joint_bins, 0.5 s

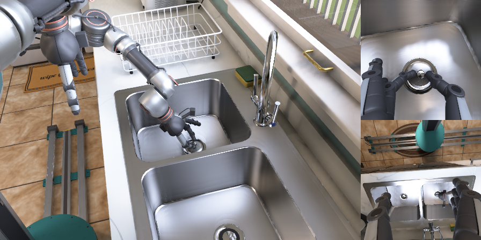R joints -39 139 64 117 -53 84 155, 374 -168 1221, 0 0 -100, 0 100 0, 126, tips 0 -75 145, 23 74 147, 0 74 147, -23 74 147. L joints 76 8 -110 62 -124 41 -32, 691 -3 782, 53 -17 -83, -31 -95 0, 19, tips 0 19 145, 23 -85 143, 0 -17 147, -23 -80 145. Torso joints 730. Camera 488 -834 1660, 14 73 -67, 97 -24 -6

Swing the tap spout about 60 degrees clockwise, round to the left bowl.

128 128 128 128 128 128 128 255 128 128 128 128 128 128 128 128 128 128 128 128 134 131 130 136 131 134 128 73 128 135 128 128 116 119 128 121 128 128 112 117 128
